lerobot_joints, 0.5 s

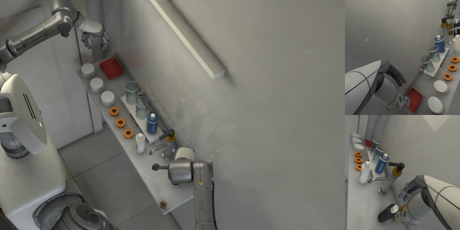R joints 40 50 -50 112 -130 59 -158, 528 -102 165, 0 1 -100, 76 65 0, 36, tips 14 24 134, 25 77 136, 7 77 135, -11 43 71. L joints -5 54 18 122 67 -80 -7, 486 497 251, 0 0 -100, -91 41 0, 36, tips 14 -24 134, 25 -77 136, 7 -76 135, -11 -43 71. Torso joints 877. Base. Camera 81 -547 1600, 33 39 -86, 85 -53 8
{"right_j1.pos": 40.2, "right_j2.pos": 50.3, "right_j3.pos": -49.9, "right_j4.pos": 111.8, "right_j5.pos": -130.3, "right_j6.pos": 59.3, "right_j7.pos": -157.7, "right_grip.pos": 35, "right_thumb_x.pos": 14.2, "right_thumb_y.pos": 24.4, "right_thumb_z.pos": 134.3, "right_index_x.pos": 25.3, "right_index_y.pos": 76.9, "right_index_z.pos": 135.5, "right_middle_x.pos": 6.9, "right_middle_y.pos": 76.8, "right_middle_z.pos": 135.3, "right_ring_x.pos": -11.0, "right_ring_y.pos": 43.5, "right_ring_z.pos": 70.9, "left_j1.pos": -4.6, "left_j2.pos": 53.6, "left_j3.pos": 17.6, "left_j4.pos": 121.9, "left_j5.pos": 67.4, "left_j6.pos": -80.4, "left_j7.pos": -7.0, "left_grip.pos": 35, "left_thumb_x.pos": 14.3, "left_thumb_y.pos": -24.4, "left_thumb_z.pos": 134.2, "left_index_x.pos": 25.3, "left_index_y.pos": -76.7, "left_index_z.pos": 135.5, "left_middle_x.pos": 7.0, "left_middle_y.pos": -76.4, "left_middle_z.pos": 135.5, "left_ring_x.pos": -10.7, "left_ring_y.pos": -43.5, "left_ring_z.pos": 71.4, "t1.pos": 876.6, "forward.pos": 0.0, "left.pos": 0.0, "turn_left.pos": 0.0}

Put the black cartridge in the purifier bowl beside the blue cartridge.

{"right_j1.pos": 38.9, "right_j2.pos": 49.7, "right_j3.pos": -50.8, "right_j4.pos": 110.7, "right_j5.pos": -131.8, "right_j6.pos": 57.6, "right_j7.pos": -158.1, "right_grip.pos": 25, "right_thumb_x.pos": 15.2, "right_thumb_y.pos": 30.4, "right_thumb_z.pos": 134.4, "right_index_x.pos": 25.3, "right_index_y.pos": 71.9, "right_index_z.pos": 135.5, "right_middle_x.pos": 6.9, "right_middle_y.pos": 71.8, "right_middle_z.pos": 135.3, "right_ring_x.pos": -11.1, "right_ring_y.pos": 43.5, "right_ring_z.pos": 71.0, "left_j1.pos": -4.6, "left_j2.pos": 53.6, "left_j3.pos": 17.6, "left_j4.pos": 122.0, "left_j5.pos": 67.3, "left_j6.pos": -80.4, "left_j7.pos": -7.0, "left_grip.pos": 35, "left_thumb_x.pos": 14.4, "left_thumb_y.pos": -24.4, "left_thumb_z.pos": 134.2, "left_index_x.pos": 25.3, "left_index_y.pos": -76.7, "left_index_z.pos": 135.5, "left_middle_x.pos": 6.9, "left_middle_y.pos": -75.8, "left_middle_z.pos": 135.1, "left_ring_x.pos": -10.7, "left_ring_y.pos": -43.3, "left_ring_z.pos": 71.0, "t1.pos": 876.6, "forward.pos": 0.0, "left.pos": -0.2, "turn_left.pos": 0.0}
